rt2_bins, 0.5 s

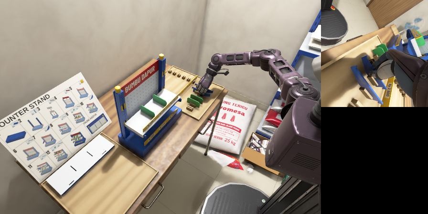R 470 -395 38, 23 -4 -97, 3 100 -4, 0, tips 13 33 105, 17 46 105, 4 45 104, -11 42 102, -23 43 92. Base. Camera 291 555 873, 30 -63 -72, -90 -44 0

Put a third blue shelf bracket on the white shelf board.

0 129 132 151 128 128 128 255 128 128 128 128 128 128 128 128 128 129 127 128 128 128 128 128 128 128
